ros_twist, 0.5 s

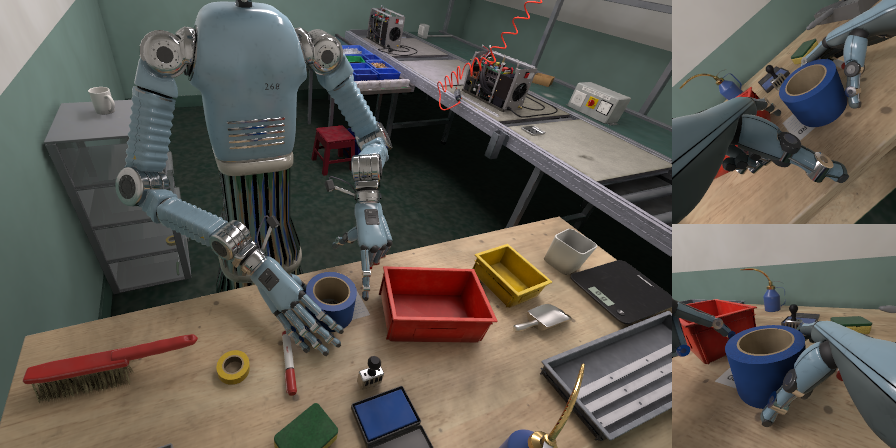R 511 37 924, -8 66 -75, 98 17 4, 108, tips 17 32 129, 26 178 116, 6 196 114, -18 202 93, -42 176 76. L 447 170 947, -11 -5 -99, -98 17 10, 84, tips 68 -22 116, 27 -183 112, 6 -63 69, -9 -58 64, -21 -58 56. Camera 1003 -168 1596, -70 33 -63, 36 93 8

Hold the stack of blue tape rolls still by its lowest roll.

right_twist: {linear: {x: 0.001, y: 0.000, z: -0.013}, angular: {x: 0.00, y: 0.00, z: 0.00}}
right_gripper: {position: 0.108}
right_thumb: {thumb_x: -0.001, thumb_y: 0.000, thumb_z: 0.001}
right_index: {index_x: 0.000, index_y: 0.000, index_z: 0.000}
right_middle: {middle_x: 0.000, middle_y: 0.000, middle_z: 0.000}
right_ring: {ring_x: 0.000, ring_y: 0.000, ring_z: 0.000}
right_little: {little_x: 0.000, little_y: 0.000, little_z: 0.000}
left_twist: {linear: {x: 0.000, y: 0.000, z: 0.000}, angular: {x: 0.00, y: 0.00, z: 0.00}}
left_gripper: {position: 0.084}
left_thumb: {thumb_x: 0.000, thumb_y: 0.000, thumb_z: 0.000}
left_index: {index_x: 0.000, index_y: 0.000, index_z: 0.000}
left_middle: {middle_x: 0.000, middle_y: 0.000, middle_z: 0.000}
left_ring: {ring_x: 0.000, ring_y: 0.000, ring_z: 0.000}
left_little: {little_x: 0.000, little_y: 0.000, little_z: 0.000}
